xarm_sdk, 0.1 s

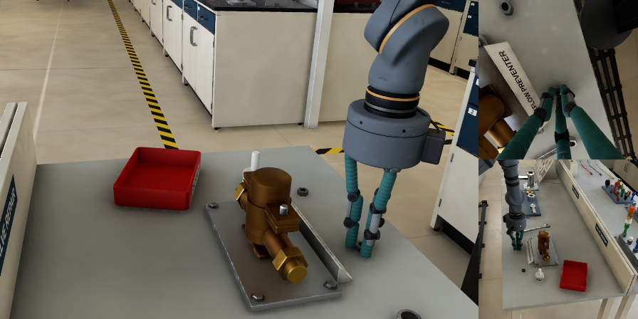R 484 157 13, 0 0 -100, -94 -34 0, 16. Camera 837 646 396, -28 -86 -42, -96 29 6
arm.set_servo_cartesian([483.8, 157.1, 13.3, 179.9, -0.3, -70.1])
arm.set_gripper_position(106)

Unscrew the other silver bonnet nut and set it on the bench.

arm.set_gripper_position(174)
